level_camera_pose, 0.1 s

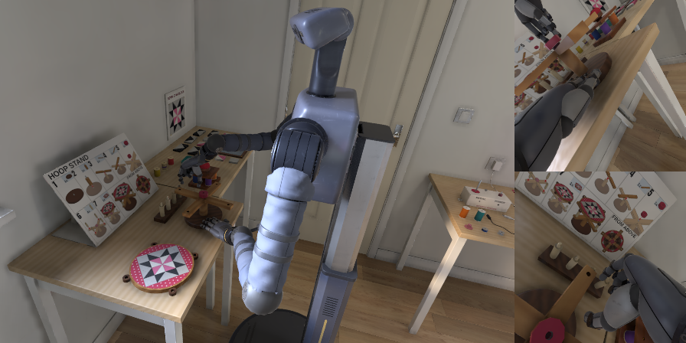R -226 669 1089, 0 100 0, -97 0 23, 38, tips 15 11 124, 15 84 126, 7 43 74, -10 40 66, -22 39 59. L -77 826 920, -19 95 26, 54 32 -78, 29, tips 56 -104 74, 27 -143 98, 5 -153 102, -18 -145 97, -40 -124 84. Base. Camera 1650, 4 48 88, 100 -8 0
R443667522500600500403500523038t500500500i500500500m500500500r500500500l500500500 L481706480481595526554532422029t500500500i500500500m500500500r500500500l500500500 B500500500

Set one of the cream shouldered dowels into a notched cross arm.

R431669517500600500400500510024t500511500i500489500 L481709479484596522556527422015i501499496m499516515r500501500l500499499
